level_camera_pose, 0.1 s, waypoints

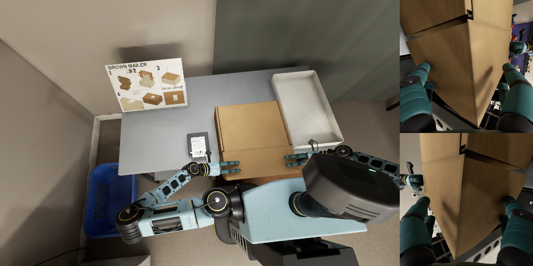R 430 941 213, -83 56 0, 55 82 17, 112, tips 18 -66 131, 19 67 131, -19 67 131, -19 -65 131. L 116 942 181, 82 55 16, 57 -82 -6, 112, tips 19 66 131, 19 -66 131, -19 -67 131, -19 65 132. Base. Camera 1060, -3 93 37, 100 3 0
R607735303417556500555582517112t500500500i500500500m500500500r500500500 L529735295582555516557418494112t500500500i500500500m500500500r500500500 B500500500

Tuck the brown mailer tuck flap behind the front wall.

R607735303417555499554582517112t500501500m500500501r500499499 L530735295582555516557418494112i500501500m500501500r500501500 B500499500
